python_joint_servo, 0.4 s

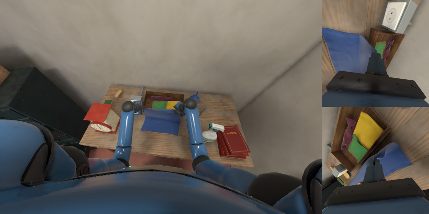R joints -14 10 104 10 -92 -126, 544 -59 178, 32 26 -91, -54 -74 -40, 4. L joints 3 0 113 10 -81 -92, 542 202 180, 54 -15 -83, 84 5 54, 3. Torso joints 832. Base. Camera 101 8 885, 55 7 -83, 12 -99 0
right.servo_j([-0.247, 0.180, 1.813, 0.174, -1.609, -2.201])
right.gripper.move(0.004)
left.servo_j([0.057, 0.001, 1.980, 0.180, -1.419, -1.601])
left.gripper.move(0.003)
torso.move(0.832)
base.move(0.000, 0.000, 0.000)

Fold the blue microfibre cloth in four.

right.servo_j([-0.285, 0.214, 1.711, 0.096, -1.608, -2.275])
right.gripper.move(0.005)
left.servo_j([0.039, -0.021, 1.908, 0.132, -1.306, -1.606])
left.gripper.move(0.004)
